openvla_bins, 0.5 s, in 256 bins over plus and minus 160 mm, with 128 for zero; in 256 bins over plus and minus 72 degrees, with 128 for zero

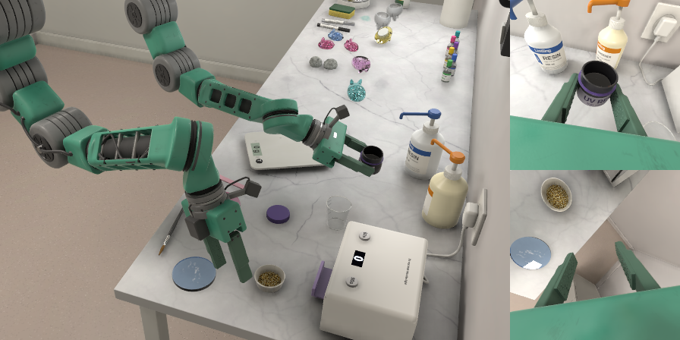R -40 174 937, 26 88 40, 62 17 -77, 67. L 273 -16 1247, 89 43 13, -23 69 -68, 52. Camera 1688, 1 -80 -60

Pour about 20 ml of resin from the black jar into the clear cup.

128 128 128 128 128 128 164 85 142 103 156 135 147 93
